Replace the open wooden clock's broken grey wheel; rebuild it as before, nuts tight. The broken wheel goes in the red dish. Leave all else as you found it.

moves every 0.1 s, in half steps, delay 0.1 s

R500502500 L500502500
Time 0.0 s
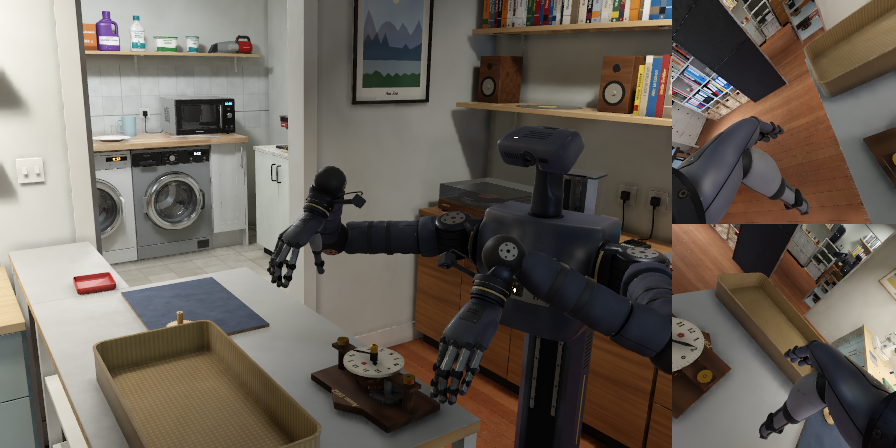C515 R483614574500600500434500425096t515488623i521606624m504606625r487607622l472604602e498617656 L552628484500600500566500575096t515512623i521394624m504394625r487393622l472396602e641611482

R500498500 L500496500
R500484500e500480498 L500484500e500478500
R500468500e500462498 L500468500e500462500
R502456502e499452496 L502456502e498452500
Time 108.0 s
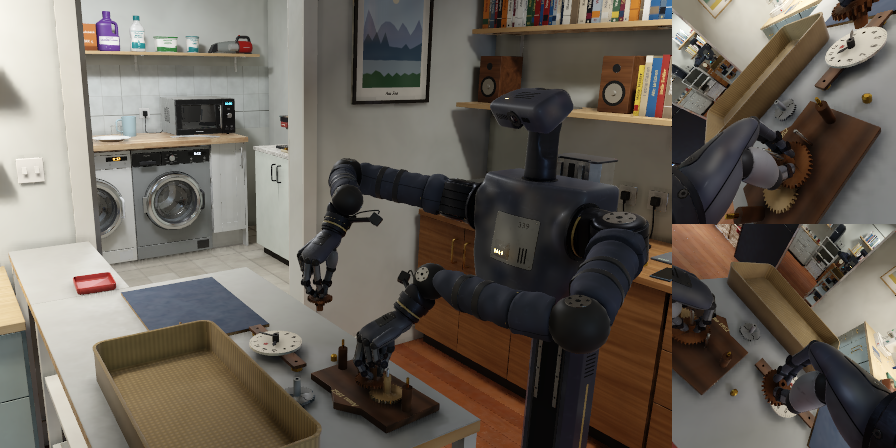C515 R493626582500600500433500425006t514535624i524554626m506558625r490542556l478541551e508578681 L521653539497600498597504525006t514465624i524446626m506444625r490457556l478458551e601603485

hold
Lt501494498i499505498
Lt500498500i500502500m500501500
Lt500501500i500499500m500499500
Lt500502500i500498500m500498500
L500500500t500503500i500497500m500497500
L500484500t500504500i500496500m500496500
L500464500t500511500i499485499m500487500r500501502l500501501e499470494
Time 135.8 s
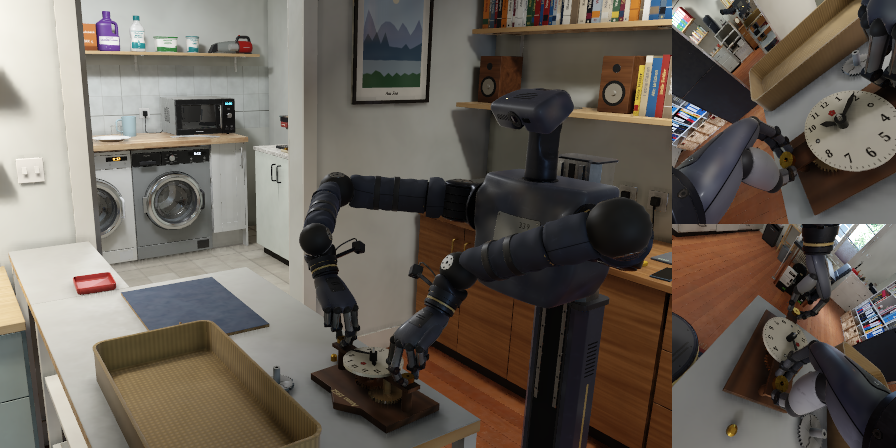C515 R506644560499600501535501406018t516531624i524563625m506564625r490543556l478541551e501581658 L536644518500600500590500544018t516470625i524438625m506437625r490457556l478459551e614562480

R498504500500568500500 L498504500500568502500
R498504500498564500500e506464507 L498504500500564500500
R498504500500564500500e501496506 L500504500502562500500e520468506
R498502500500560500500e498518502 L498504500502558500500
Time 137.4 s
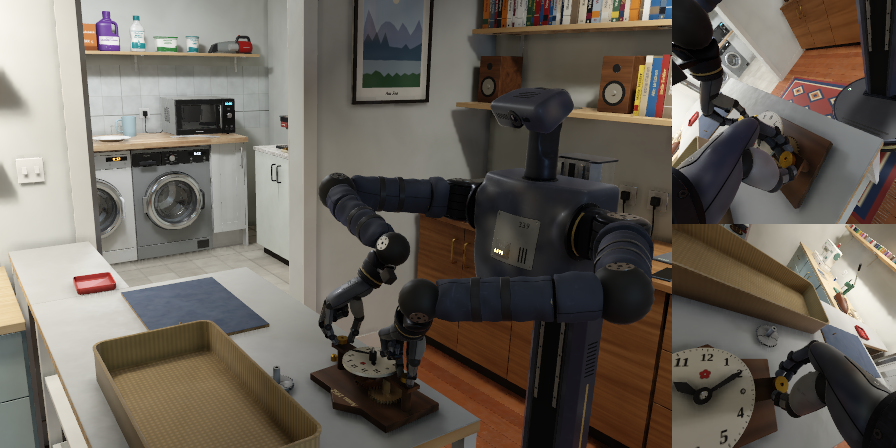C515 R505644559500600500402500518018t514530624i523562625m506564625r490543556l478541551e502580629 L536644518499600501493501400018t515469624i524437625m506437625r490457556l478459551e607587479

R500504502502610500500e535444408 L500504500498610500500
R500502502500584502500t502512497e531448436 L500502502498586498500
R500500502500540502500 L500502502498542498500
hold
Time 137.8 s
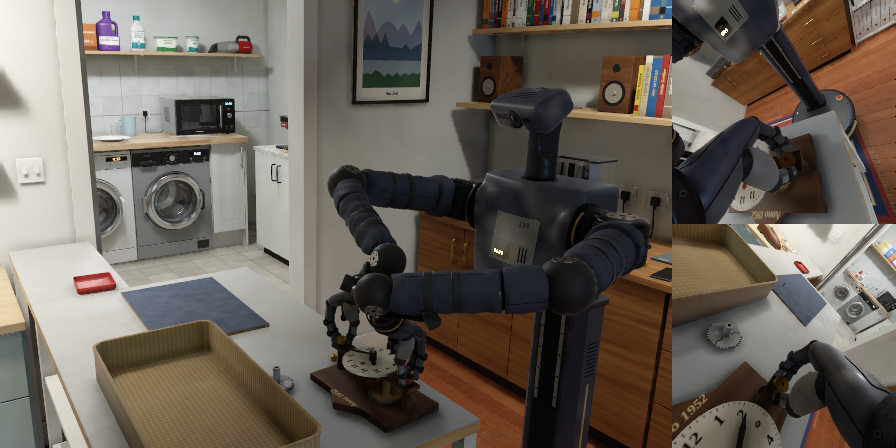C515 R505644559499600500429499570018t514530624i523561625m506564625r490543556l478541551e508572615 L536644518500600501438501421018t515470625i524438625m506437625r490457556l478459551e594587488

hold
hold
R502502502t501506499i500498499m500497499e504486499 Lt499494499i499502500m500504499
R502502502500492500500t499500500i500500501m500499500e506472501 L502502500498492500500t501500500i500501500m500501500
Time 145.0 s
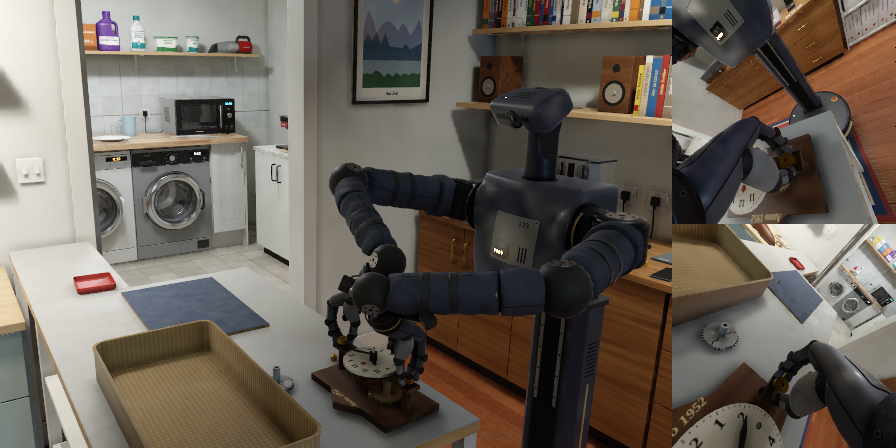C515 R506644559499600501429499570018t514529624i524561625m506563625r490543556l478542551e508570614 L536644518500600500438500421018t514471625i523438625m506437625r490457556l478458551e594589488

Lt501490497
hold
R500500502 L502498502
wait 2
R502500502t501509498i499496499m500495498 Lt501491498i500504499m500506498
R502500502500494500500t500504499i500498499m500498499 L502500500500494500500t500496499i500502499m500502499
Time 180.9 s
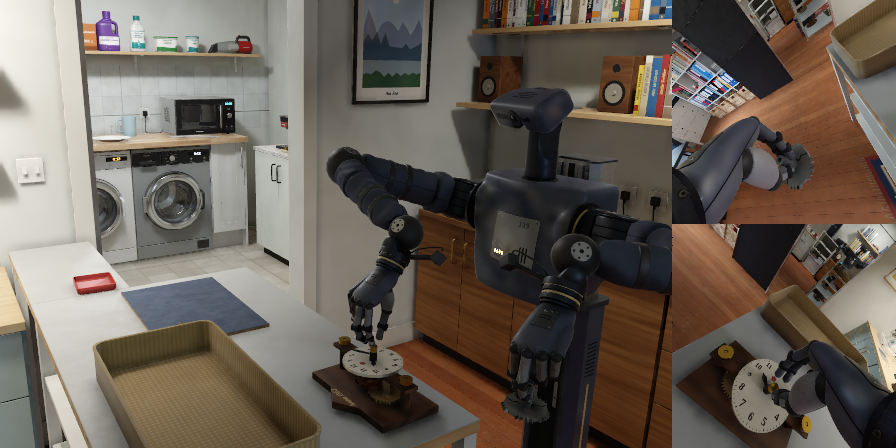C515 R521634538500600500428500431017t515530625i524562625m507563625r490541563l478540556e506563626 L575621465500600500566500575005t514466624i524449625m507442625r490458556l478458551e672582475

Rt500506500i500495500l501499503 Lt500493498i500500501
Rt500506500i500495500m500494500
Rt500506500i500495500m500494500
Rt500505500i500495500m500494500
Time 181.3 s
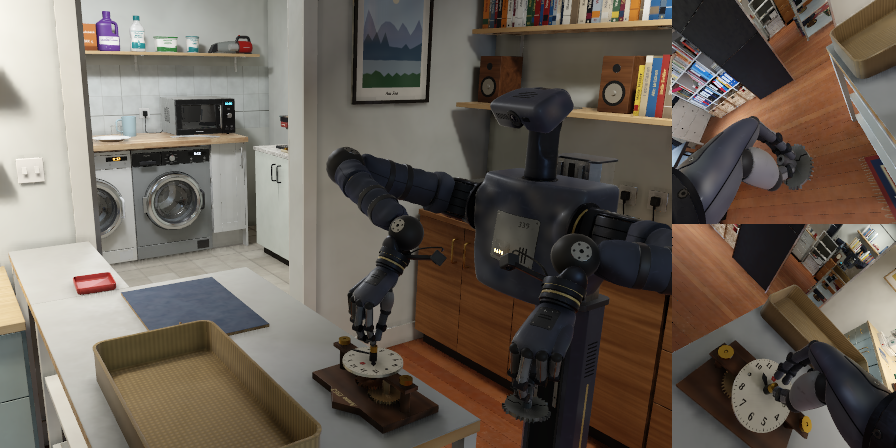C515 R521634538500600500428500431005t515537625i524557625m507557626r490541566l479539560e506563626 L575621465500600500566500575005t515466624i524449626m507442625r490458556l478458551e672582475

R500508500t500506500i499495500m499495500
R500516500t500506498i499497499m499497499
R500518500t502520492i497491496m499491495r500500498l500500498
R500516502t503526488i497488495m499488493r500500497
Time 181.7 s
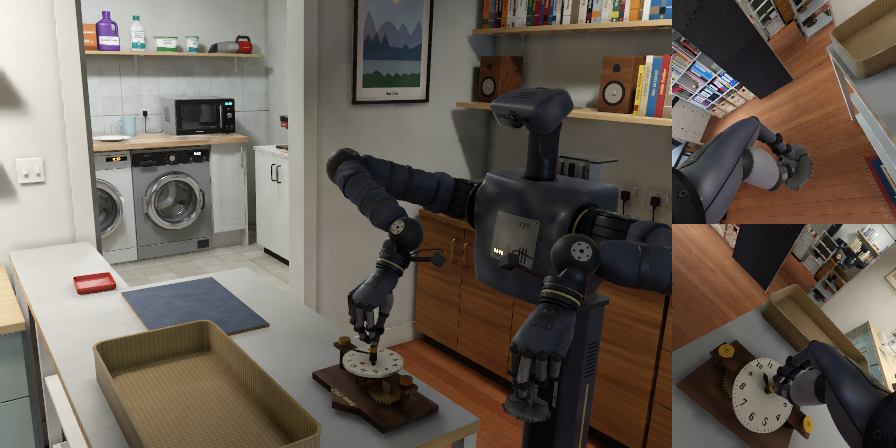C515 R521635538500600500428500431000t515542624i523552625m506552625r490541566l479539559e506564626 L575621465500600500566500575005t515466624i524449626m507442625r490458556l478458551e672582475

R500520502t503527487i497488495m499487493l501500497
R500526500t502521490i498491496m499490495r500500497
R498530498t502515494i499493497m500494497r500500497l500500498
R496534499t502509497i500496499m501497499l500501498e499506496 L495504497
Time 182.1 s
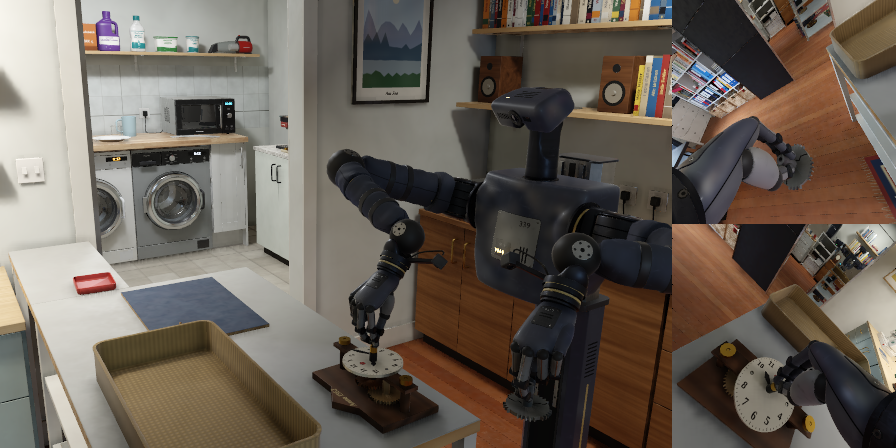C515 R521636538499600499428499431000t514545623i523551625m505549624r490541562l479539556e506564626 L576621466500600500566500575005t515466624i524449626m507442625r490458556l478458551e672582475

R496534499502500498500t501505499i500498500m501499500l500501500 Li499501499
Rr500500501l500500501
Ri499497498
hold
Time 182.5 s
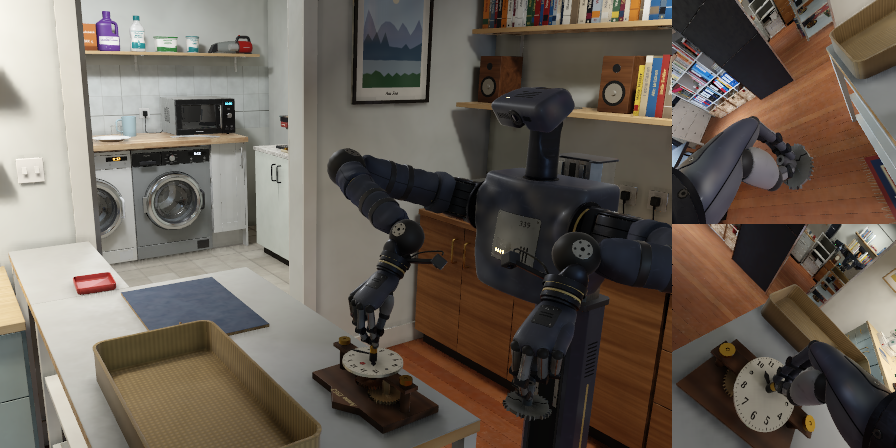C515 R521636539499600499428499431000t515544624i524552626m506549624r490541562l479540556e506564626 L576621466500600499566501575005t515466624i523449625m507442625r490458556l478458551e672582475

R498534498l500500501
R498528498i499497499r499500501
R498520498
R498510498
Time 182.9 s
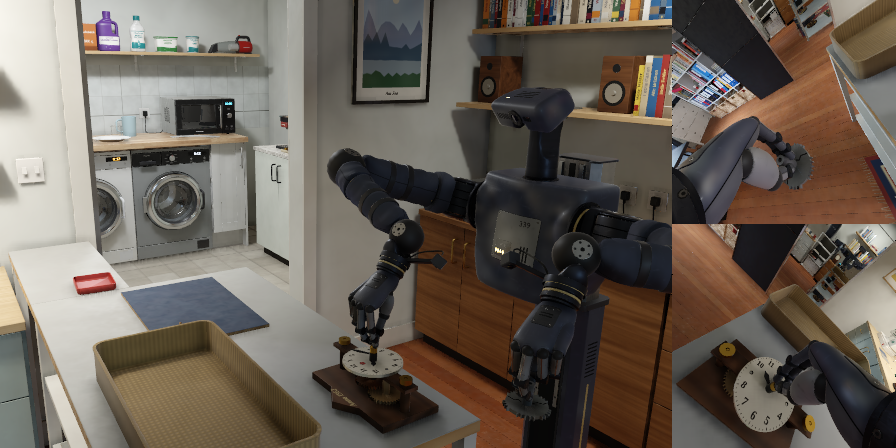C515 R521636539499600499428499431000t515545624i524553625m506549624r490540563l478540557e506564626 L575621466500600500566500575005t515466624i523449625m507442625r490458556l478458551e672582475

R500500498
R500496498
R500494500i499496499
R500494500t500508497m499496498
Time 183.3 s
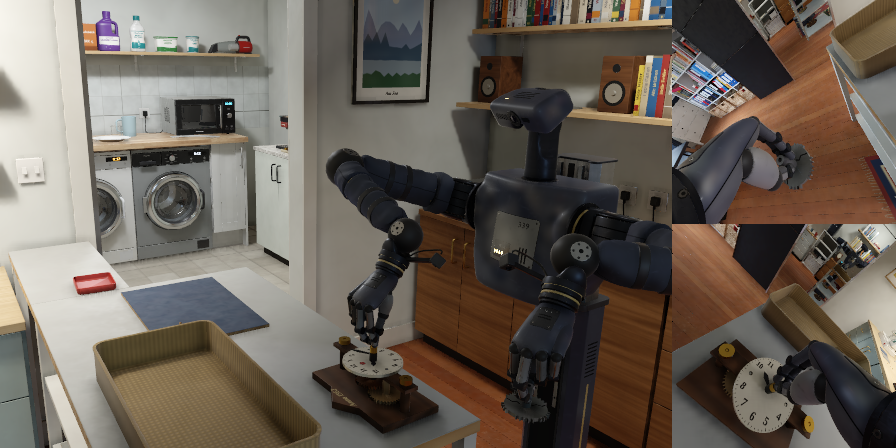C515 R521635538500600500428500431000t516544624i524552625m506550625r490540563l478540557e506563626 L575621465500600500566500575005t515466624i523449625m507442625r490458556l478458551e672582475

Rt500509496i499495498r500500499
R500502500t501510496i499495498m500495498l501500499
Rt501511496i499494498m500495497
Rt501511496
Rt500505498i499499499m500500499r500500501l500500501
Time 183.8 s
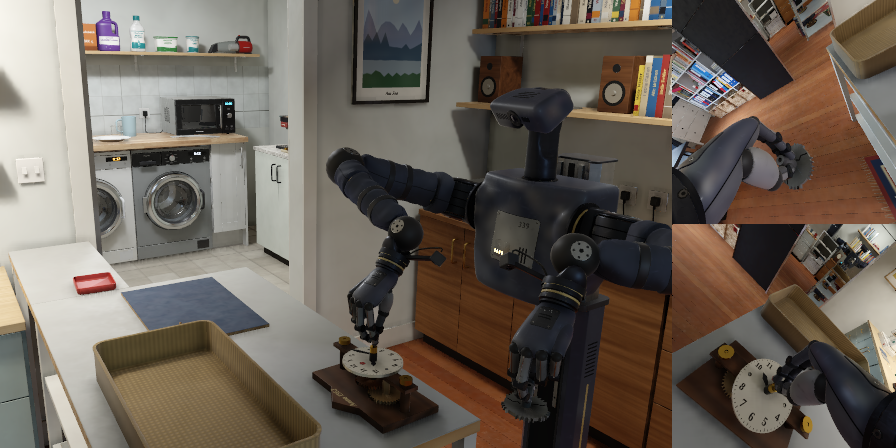C515 R521634538500600500428500431000t516545624i524552625m506550625r490540562l479540556e506563626 L575621465500600500566500575005t515466624i523449625m507442625r490458556l478458551e672582475

Rt499492500i500508500m500509500r500500502l500500502
Rt499484500i501512500m500515500
R500504502t499484501i500512500m500513501r500500502l500500502
R502512502r500500502
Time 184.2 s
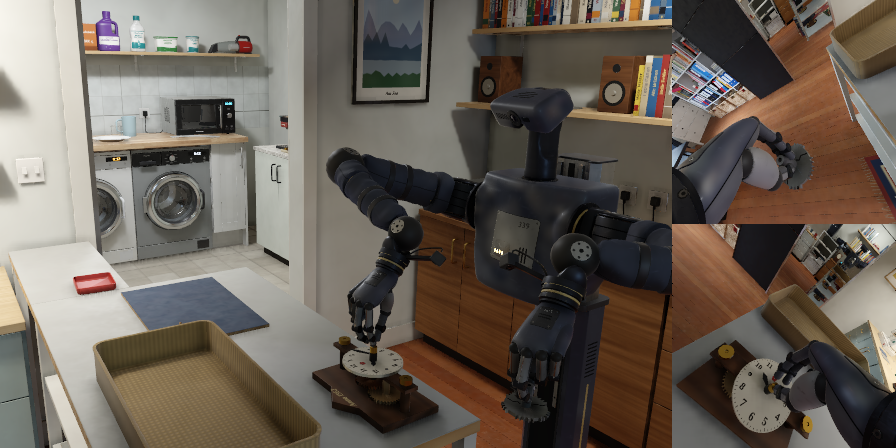C515 R521634538500600500428500431016t515532624i525563625m506563625r490540564l478540558e506563626 L575621465500600500566500575005t515466624i523449625m507442625r490458556l478458551e672582475

R502520502i499503500
R502522500l501499501
R500522500
hold
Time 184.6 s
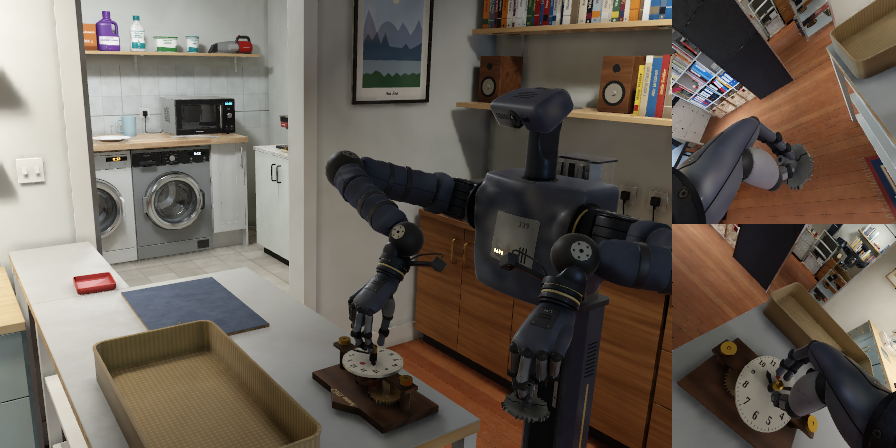C515 R521638538500600500428500431023t515528625i524566625m506565625r490540566l479539560e506565625 L575621465500600500566500575005t515466624i523449625m507442625r490458556l478458551e672582475

hold
hold
Rt500505500i500496500m500496500
Rt500506500m500495500
Rt500506500i500495500m500495500
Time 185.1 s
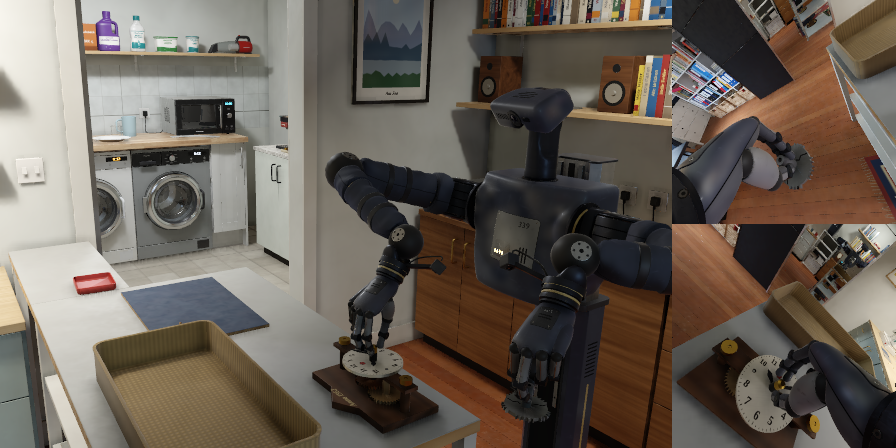C515 R521638538500600500428500431016t515531625i524563625m506562625r490540566l479539560e505566625 L575621465500600500566500575005t515466624i523449625m507442625r490458556l478458551e672582475

Rt500505500i500495500m500495500
Rt500503500i500495500m500495500
R500504500t500500499i500495500m500494500
Ri500495500m500500499
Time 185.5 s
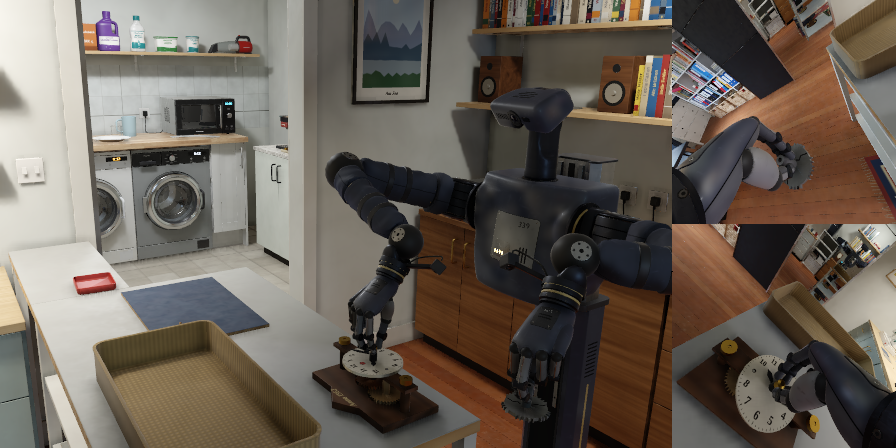C515 R521638538500600500428500431009t515533625i524558626m507558626r490540566l479539560e505566625 L575621465500600500566500575005t515466624i523449625m507442625r490458556l478458551e672582475

Rt500506498i500499499m500498498
R500500502t501511498i499499499m500496498r500500498l500501498
R500496502t501512498i499499499r500500497l501500497e503486503
Rt501510498i499497499m499495498r500500497l501500497
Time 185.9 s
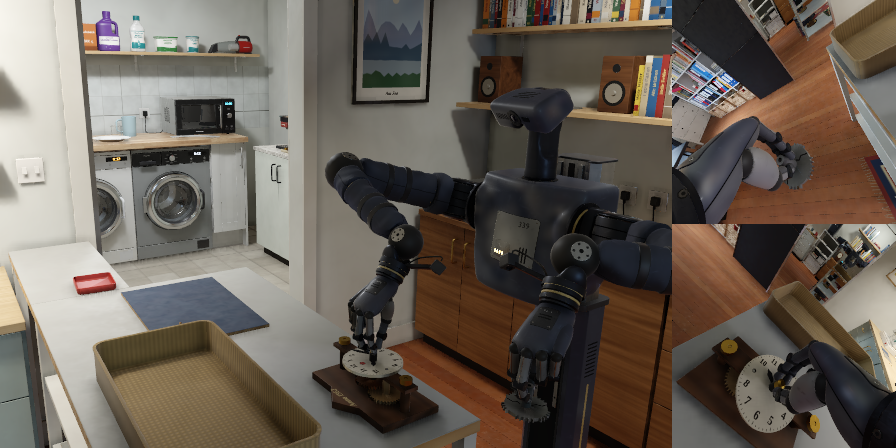C515 R521638539500600500428500431008t515535625i524558626m507558626r490540564l479539558e506565625 L575621465500600500566500575005t515466624i523449625m507442625r490458556l478458551e672582475

Rt501510497i499495498m499493497r500500497l501500497
Rt501511496r500500497
Rt501512496i499494498m500493497r500500497l500500498
Rt501509497i499496499m500495498
Rt500503499i500499499m500498499r500500501l501500500
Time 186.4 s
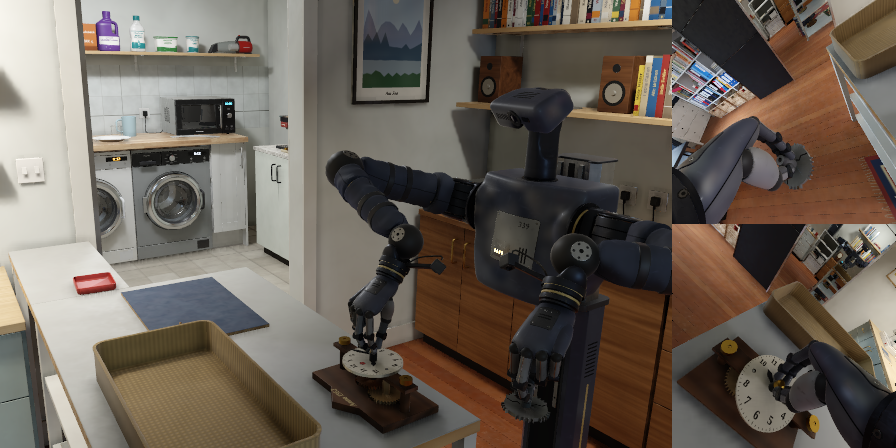C515 R521638538500600500428500431008t515535625i524557625m506558626r490540560l479539554e506565625 L575621465500600500566500575005t515466624i523449625m507442625r490458556l478458551e672582475

Rt500499500i500501500m500501500l500500501
Rt500498500i500502500m500502500
R500496500t500497500i500504500m500504500
R500482502t500497500i500505500m500505500
R501468504t500490499i500512500m500511499r500500502l501500502
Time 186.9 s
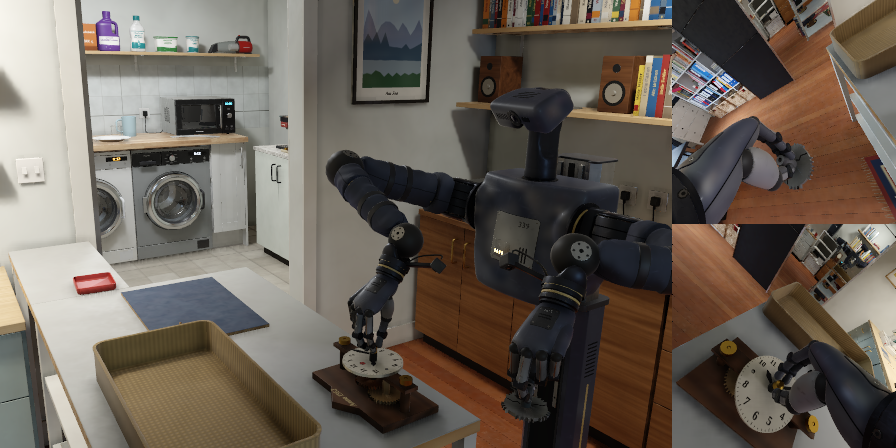C515 R521637538500600500428500431014t515532625i524560625m506561626r490540561l479539555e506564626 L575621465500600500566500575005t515466624i523449625m507442625r490458556l478458551e672582475

R499464513t500483499i500518500m500517499r500500503l500500502
R494468528500502500500t500484500i500516500m500515500r500501503l500500502
R484476555500504500500i500509500r500500502l500500502
R477484579500506500500r500500502e494482583
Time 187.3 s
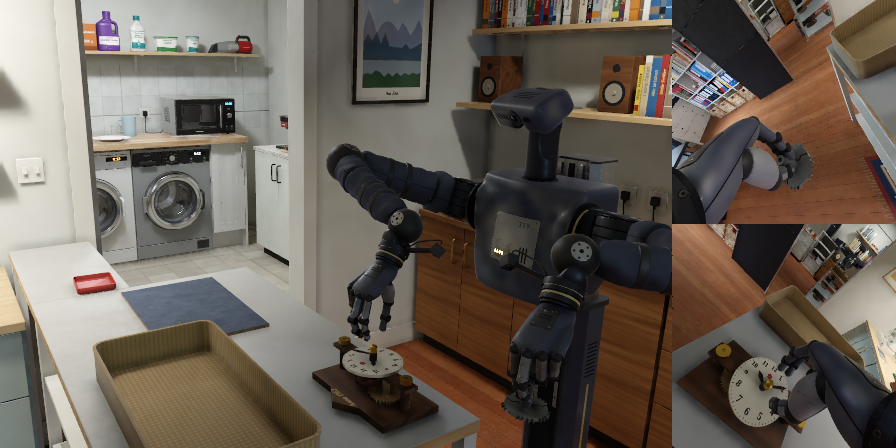C515 R520629543500600500427500432049t515515624i524579625m507578625r490540564l478539558e505560634 L575621465500600500566500575005t515466624i523449625m507442625r490458556l478458551e672582475

R474486594500508500500t500499500e497486597
R473484598500508500500l500500501e501494606
R473484598502508500500e508500607
R473486598502508500500e515504611
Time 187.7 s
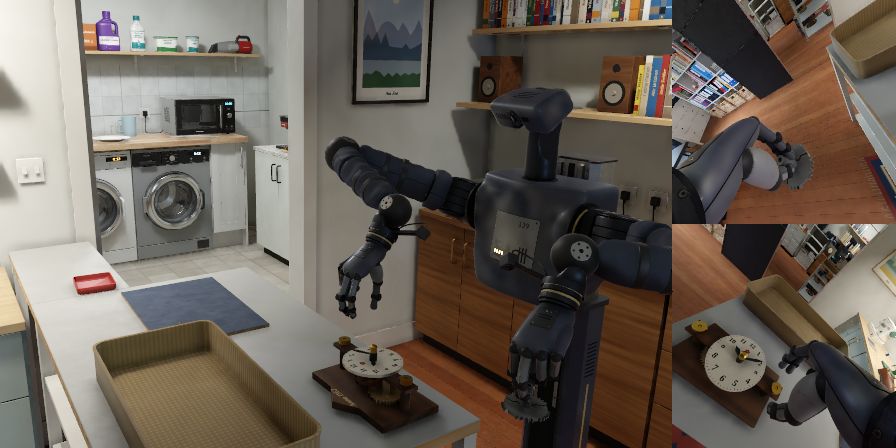C515 R514625563500600499423499436052t515513625i524580625m507580626r490540566l478539559e506559657 L575621465500600500566500575005t515466624i523449625m507442625r490458556l478458551e672582475

R473486598500508500500e523512614
R473484598500508500500e530520616
R474484596502508500500e536526607
R477486587502508500500e540528596
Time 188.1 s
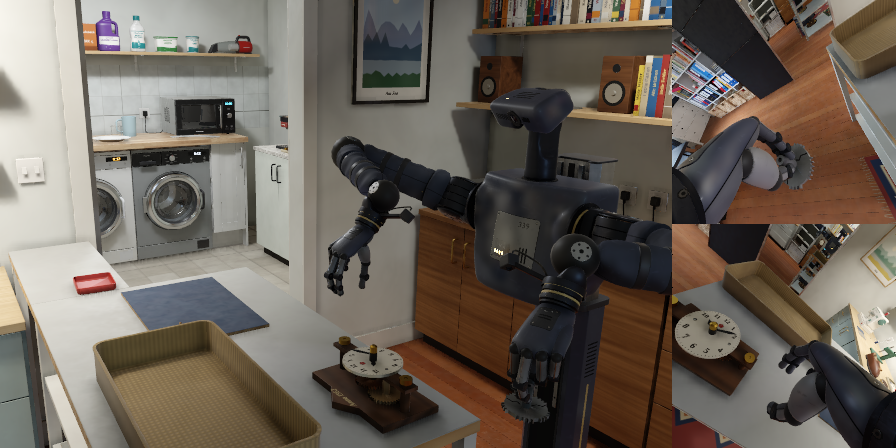C515 R508621585500600499419499441052t515513625i524580625m507580626r490540566l478539560e512564682 L575621465500600500566500575005t515466624i523449625m507442625r490458556l478458551e672582475

R482490566502506500500
R487496544502504500500
R492500520
R497502505
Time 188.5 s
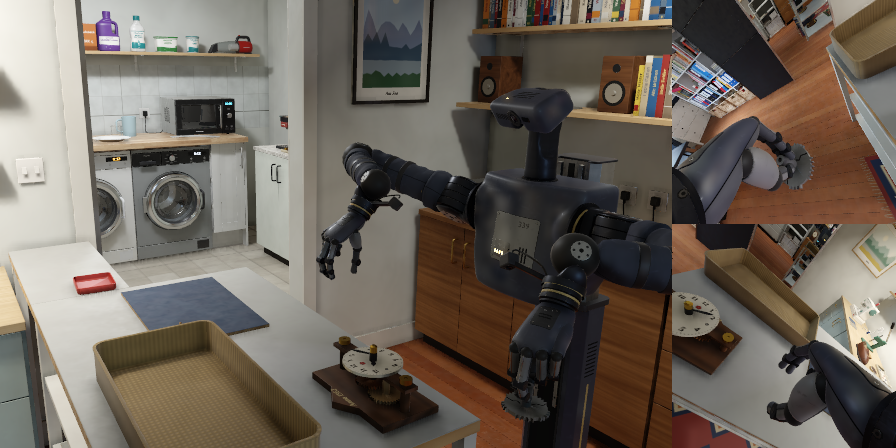C515 R504619598500600500417500444052t515513625i524580625m506580626r490540566l478539560e517569694 L575621465500600500566500575005t515466624i523449625m507442625r490458556l478458551e672582475

R500502500
hold
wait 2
B500500499
B500500494
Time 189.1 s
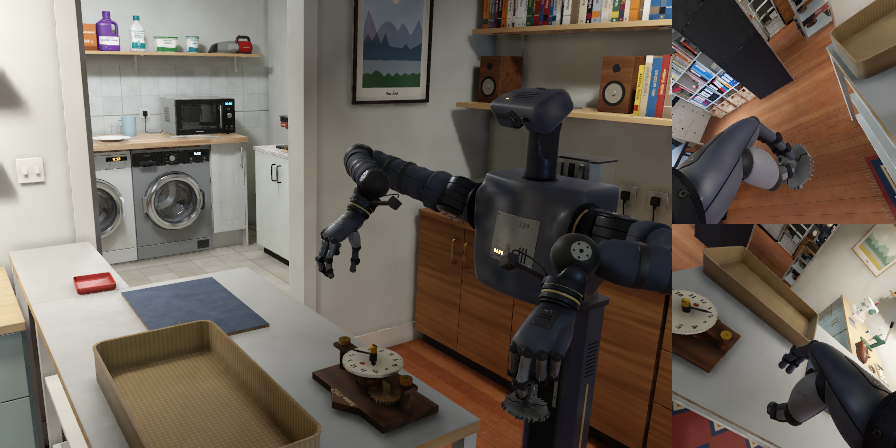C515 R504619599500600500417500444052t515513625i524580625m507580626r490540566l478539560e517569694 L575621465500600500566500575005t515466624i523449625m507442625r490458556l478458551e672582475

R500502500 B500500488
B500500481
B500500475
L498502502 B500500468
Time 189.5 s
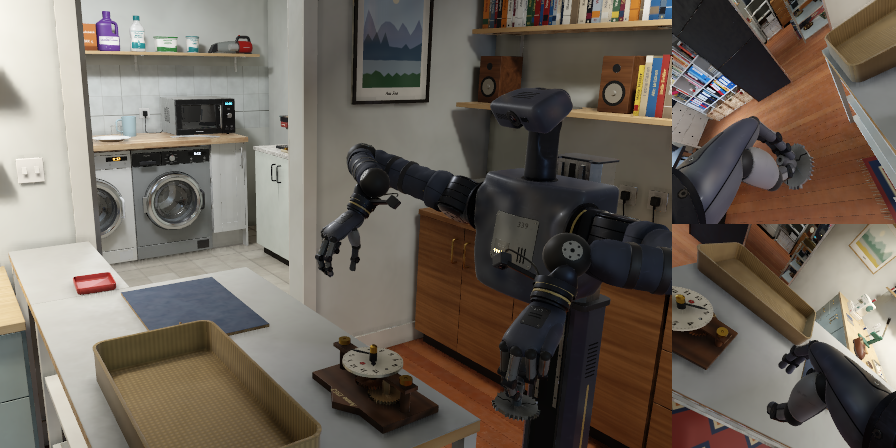C515 R504619604500600500415500448052t515513625i524580625m506580626r490540566l478539560e522569699 L569621467500600500569500572005t515466624i523449625m507442625r490458556l478458551e665582473

R500502502 B500500463
B500500457
L498502500 B500500452
B500500447
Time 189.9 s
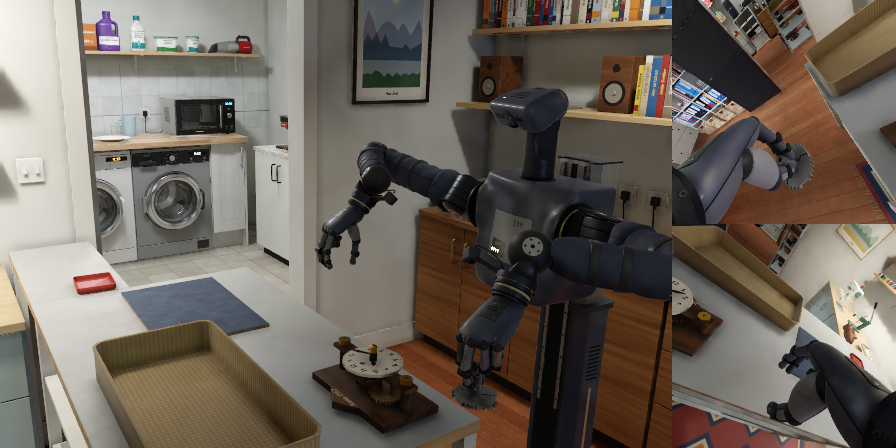C515 R504619619500600500409500459052t515513625i524580625m507580626r490540566l478539560e535569713 L552621476500600500577500563005t515466624i523449625m507442625r490458556l478458551e646582469

B500500443
R500502502 B500500438
B500500434
R500502502 L500500502 B500500430
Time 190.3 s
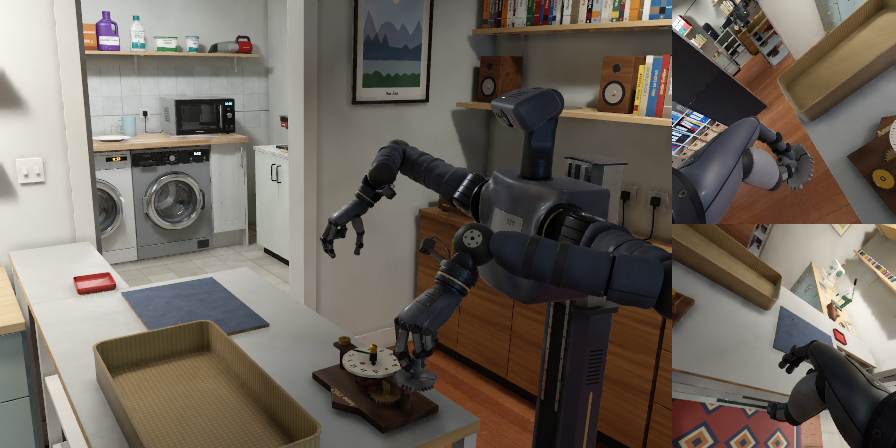C515 R508619642500600500403500476052t515513625i524580625m506580626r490540566l478539560e556569729 L529621492500600500588500548005t515466624i523449625m507442625r490458556l478458551e619582468

B500500427
L500502502 B500500424
B500500422
B500500420
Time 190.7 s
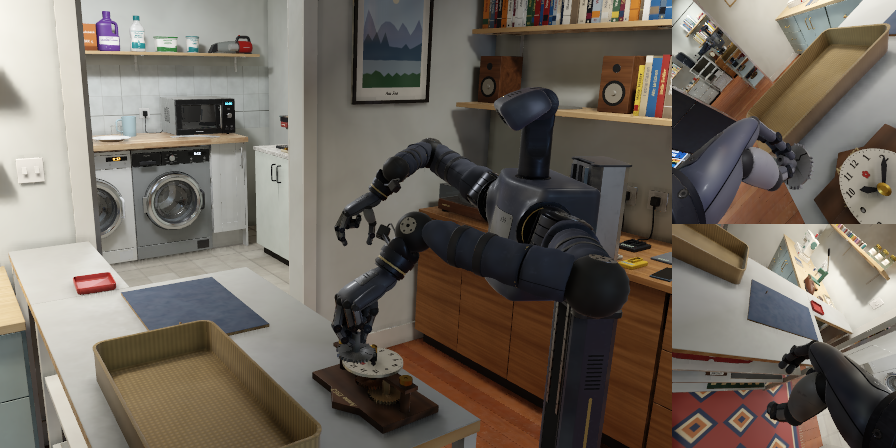C515 R519619668500600500400500499052t515513625i524580625m507580626r490540566l478539560e586569742 L505621518500600500596500527005t515466624i523449625m507442625r490458556l478458551e587582474

B500500418
R500502500500502500500 B500500416
B500500416
B501500416
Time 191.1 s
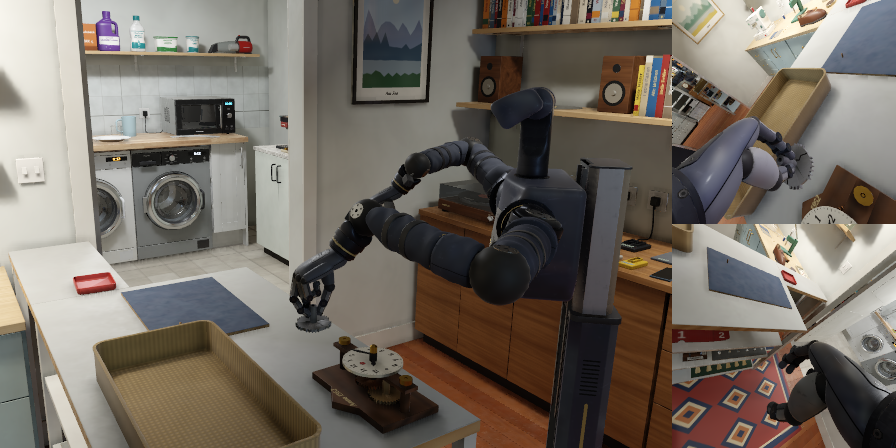C515 R537619694500600500403500525052t515513625i524580625m506580626r490540566l478539560e621569749 L486621552500600500600500502005t515466624i523449625m507442625r490458556l478458551e554582489

R502502500 B501500417
B500500418
B500500419
L502500500 B500500421
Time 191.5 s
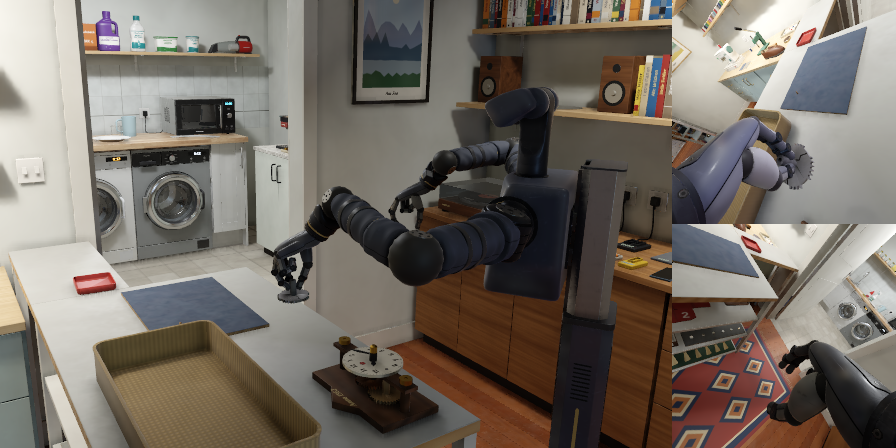C515 R562619715500600500413500548052t515513625i524580625m506580626r490540566l478539560e656569746 L476622590500600500597500476005t515466624i523449625m507442625r490458556l478458551e526582512

B500500423
B500500426
B500500430
B500500434
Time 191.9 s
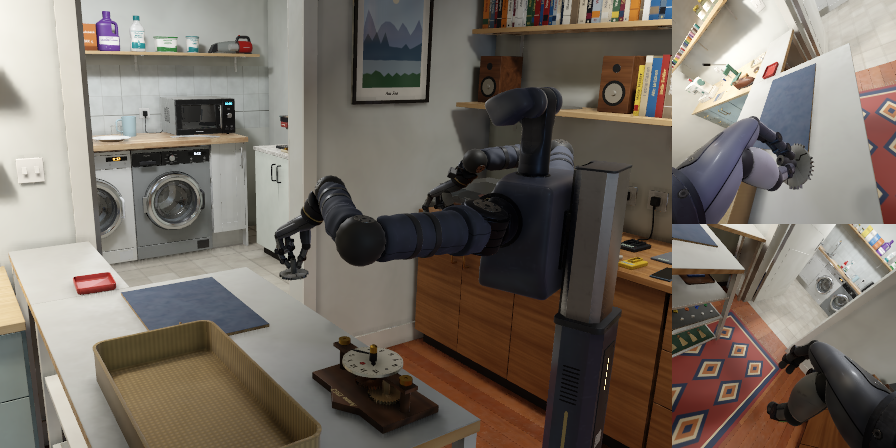C515 R588619727500600500426500568052t515513625i524580625m506580626r490540566l478539560e687569736 L476621626500600500589500454005t515466624i523449625m507442625r490458556l478458551e506582538

B500500437
B500500441
B500500447
L500502498 B500500452
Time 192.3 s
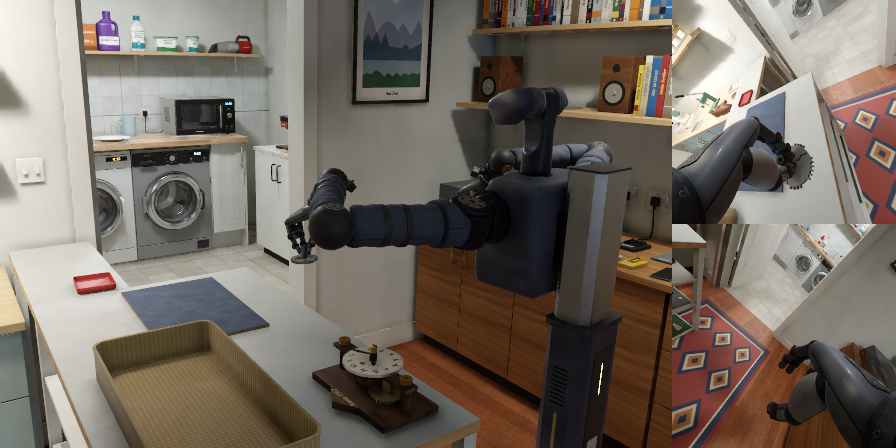C515 R611619733500600500440500580052t515513625i524580625m506580626r490540566l478539560e709569723 L482621655500600500579500438005t515466624i523449625m507442625r490458556l478458551e495582561

B500500457
B500500462
R498502500 B500500469
R498502500500498500500 B500500475
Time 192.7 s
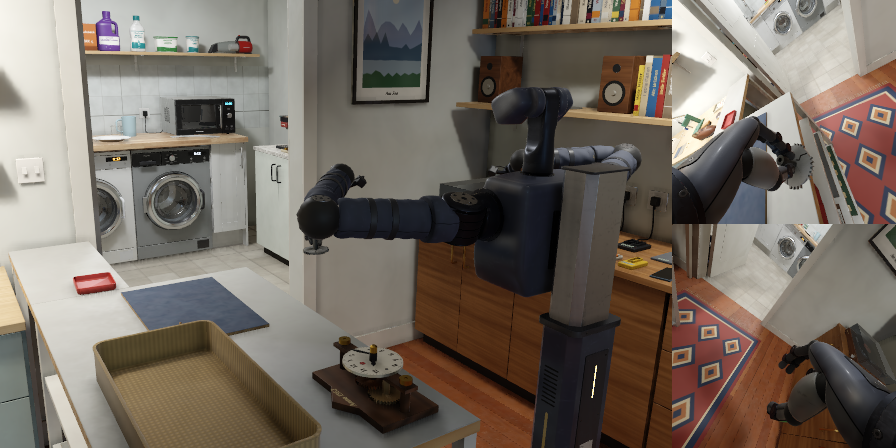C515 R627619734500600500451500587052t515513625i524580625m506580626r490540566l478539560e722569713 L489621673500600500570500429005t515466624i523449625m507442625r490458556l478458551e491582577

L498502498 B500500481
B500500486
R498502498 L499502496 B500500493
B502500499
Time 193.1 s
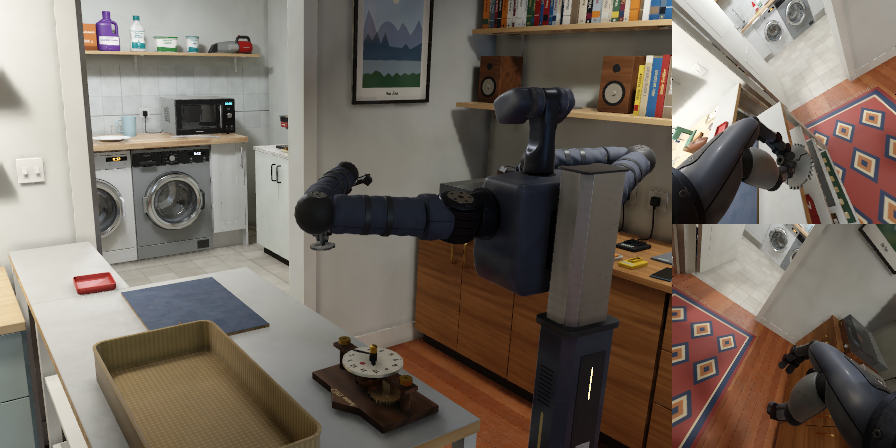C515 R634619734500600500455500589052t515513625i524580625m506580626r490540566l478539560e726569709 L492621680500600500566500425005t515466624i523449625m507442625r490458556l478458551e490582583

B506500502
B513500503
L499504504 B520500504
B526500506
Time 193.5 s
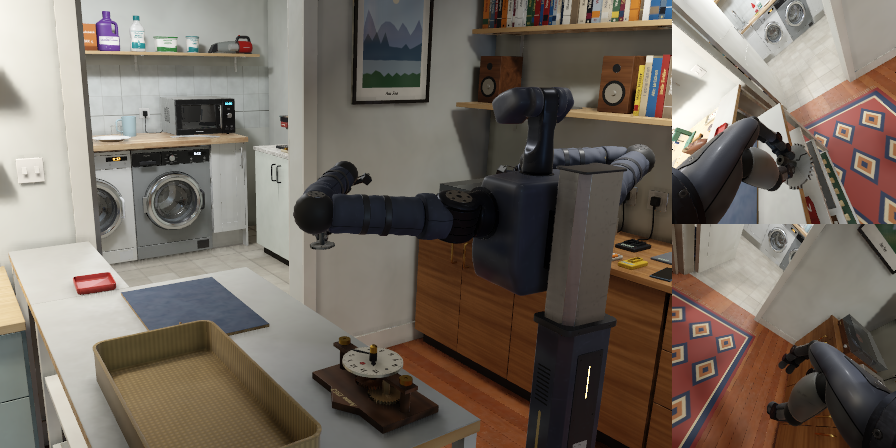C515 R631618737500600500455500589052t515513625i524580625m506580626r490540566l478539560e723569714 L490621682500600500567500426005t515466624i523449625m507442625r490458556l478458551e487582586

B532500507
B538500508
B544501509
B549501511
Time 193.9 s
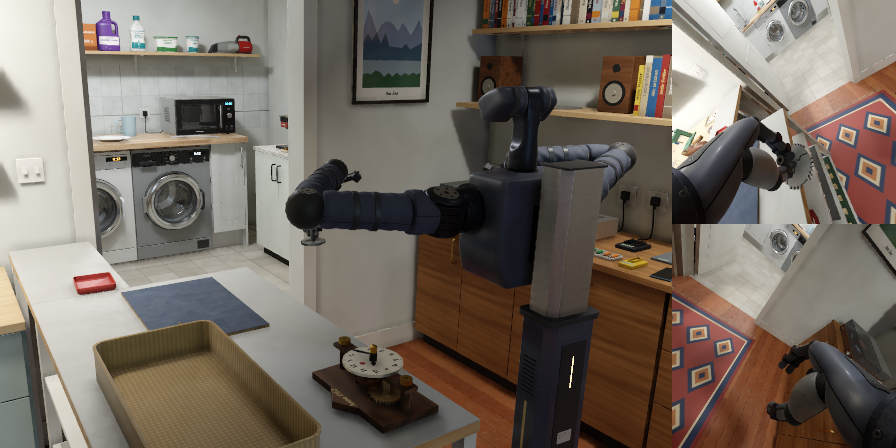C515 R621619750500600500453500588052t515513625i524580625m506580626r490540566l478539560e713569731 L482621693500600500568500427005t515466624i523449625m507442625r490458556l478458551e480582597

B554501510
B558501510
B562501512
B565501513
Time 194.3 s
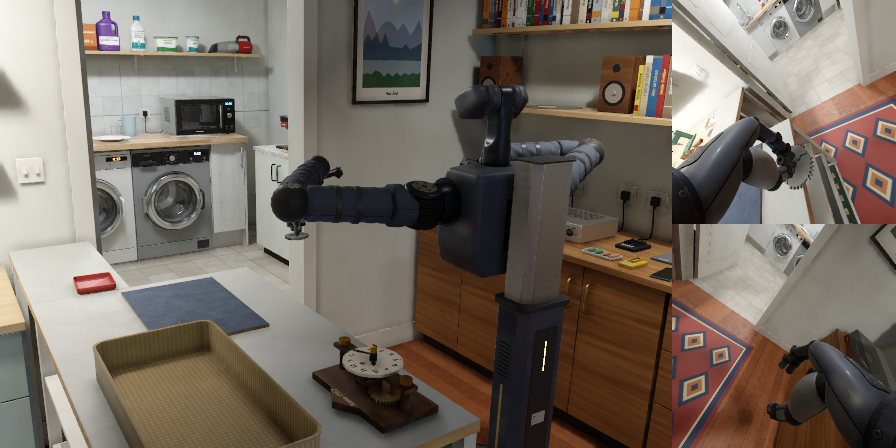C515 R605619772500600500449500586052t515513625i524580625m506580626r490540566l478539560e696569757 L467621710500600500571500430005t515466624i523449625m507442625r490458556l478458551e469582615

B567501513
B569501513
B571501514
B571501514
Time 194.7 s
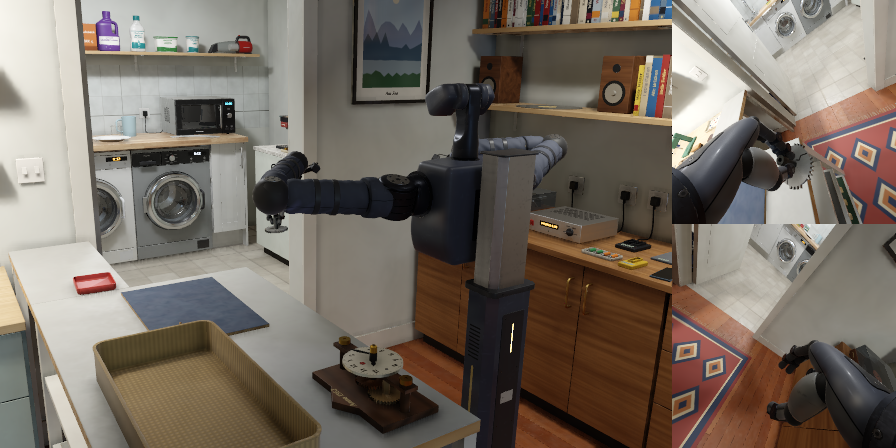C515 R584619798500600500446500584052t515513625i524580625m506580626r490540566l478539560e676569787 L449621729500600500574500433005t515466624i523449625m507442625r490458556l478458551e455582635

B571501514
B570501514
B569501515
B567501514
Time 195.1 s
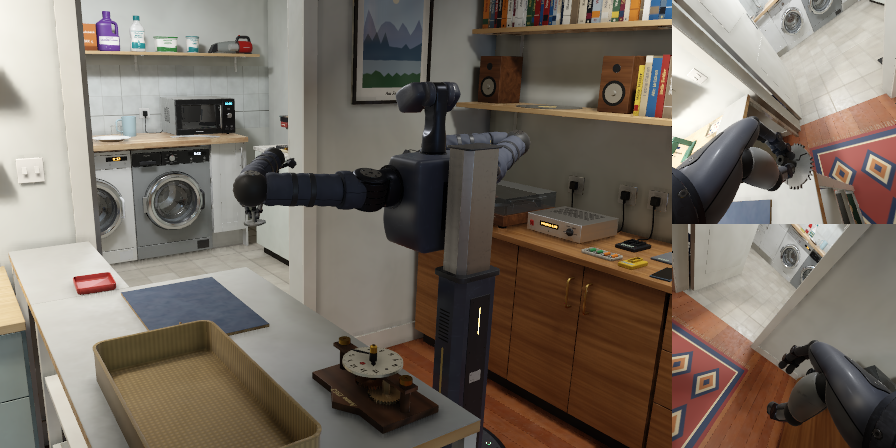C515 R560619823500600500442500582052t515513625i524580625m506580626r490540566l478539560e653569816 L429621749500600500577500436005t515466624i523449625m507442625r490458556l478458551e439582655

B565501513
B561501512
B558501511
B553501510
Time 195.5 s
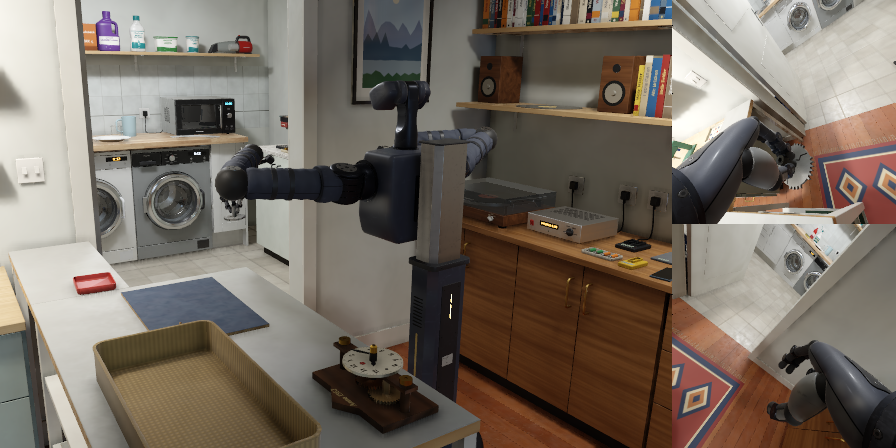C515 R538619846500600500439500579052t515513625i524580625m507580626r490540566l478539560e632569842 L410622766500600500580500439005t515466624i523449625m507442625r490458556l478458551e425582672

B549501509
B543500508
B538500507
B532500507
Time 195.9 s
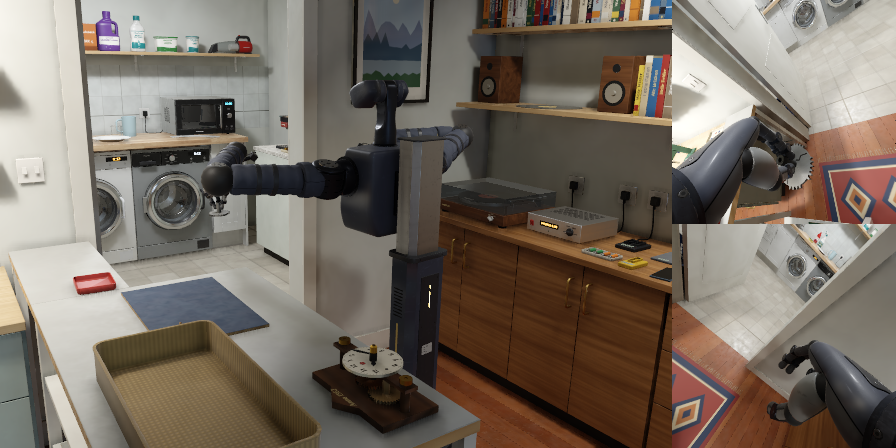C515 R522619861500600500437500577052t515513625i524580625m507580626r490540566l478539560e616569859 L396622779500600500581500441005t515466624i523449625m507442625r490458556l478458551e414582684

B526500507
B519500504
B513500503
hold
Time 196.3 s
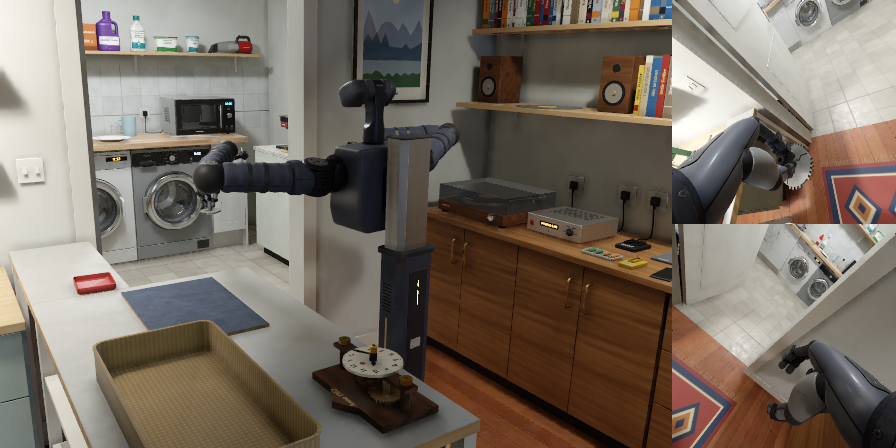C515 R513619869500600500436500576052t515513625i524580625m507580626r490540566l478539560e609569867 L389622784500600500582500443005t515466624i523449625m507442625r490458556l478458551e409582689

hold
hold
hold
hold
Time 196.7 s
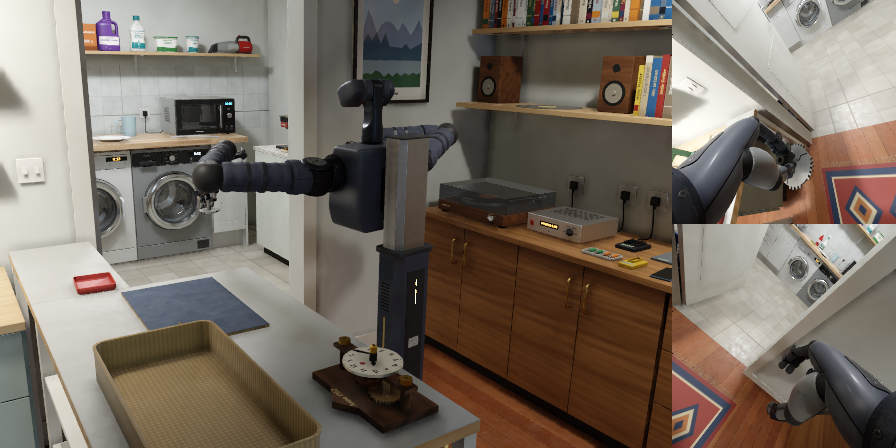C515 R513619869500600500435500576052t515513625i524580625m507580626r490540566l478539560e609569867 L389621784500600500582500443005t515466624i523449625m507442625r490458556l478458551e409582689

hold
hold
hold
L491504479500494500500
